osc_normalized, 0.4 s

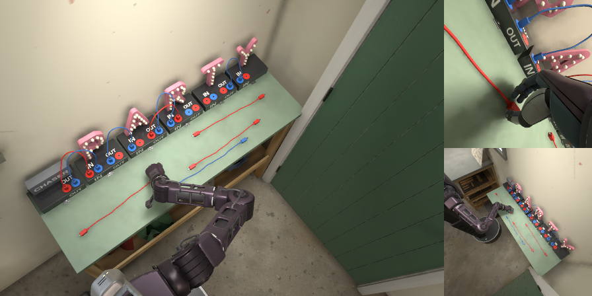R 448 -303 869, 7 -34 -94, 100 3 7, 21, tips 13 22 104, 20 56 105, 5 56 105, -9 34 55, -18 32 50. Base. Camera -17 -51 2285, 26 -34 -90, -62 -78 11

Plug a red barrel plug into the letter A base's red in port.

[0.001, -0.002, -0.018, 0.001, 0.002, 0.013, 0.52, -0.003, 0.013, 0.000, -0.002, -0.013, -0.001, -0.003, -0.017, -0.001, 0.000, 0.000, 0.000, 0.000, 0.000, 0.000, 0.000, 0.000, 0.000]
